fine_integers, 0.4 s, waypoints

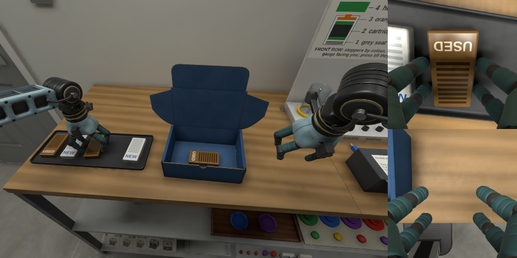R 445 -224 992, 31 0 -95, 0 -100 0, 53, tips 18 -35 131, 19 35 131, -19 34 131, -19 -34 131. L 527 381 862, 0 0 -100, 13 -99 0, 52, tips 18 34 131, 19 -34 131, -19 -34 131, -19 34 131. Base. Camera 135 6 1350, 71 5 -70, 7 -100 0
44492,-22426,99172,-31002,-30,-4948,5328,1847,-3464,13065,1857,3483,13093,-1857,3405,13112,-1857,-3406,13115,52689,38061,86230,-31333,-2084,18,5215,1836,3402,13067,1857,-3433,13095,-1857,-3429,13106,-1857,3391,13079,0,0,0

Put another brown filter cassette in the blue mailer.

44493,-22438,99170,-31000,-29,-4953,5392,1847,-3438,13032,1857,3505,13097,-1857,3438,13116,-1857,-3443,13118,52741,37893,86166,-31336,-2083,4,5266,1836,3388,13072,1857,-3430,13100,-1857,-3427,13110,-1857,3387,13084,4,4,0
